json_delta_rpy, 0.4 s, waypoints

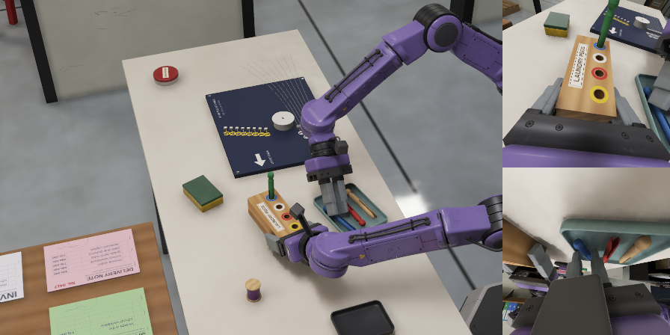R 589 -83 28, 0 70 -71, -93 -27 -26, 19. L 719 -47 23, 21 -86 -47, -97 -23 0, 74. Camera 1052 1224 1345, -15 -74 -65, -97 24 -5

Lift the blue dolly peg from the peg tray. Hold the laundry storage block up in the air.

{"right": {"position": {"x": -4.0, "y": -1.3, "z": -1.0}, "rotation": {"roll": -0.4, "pitch": 0.8, "yaw": 0.0}}, "left": {"position": {"x": 0.1, "y": -0.2, "z": 0.0}, "rotation": {"roll": 0.3, "pitch": 0.0, "yaw": -0.6}, "grip": 0.68}}
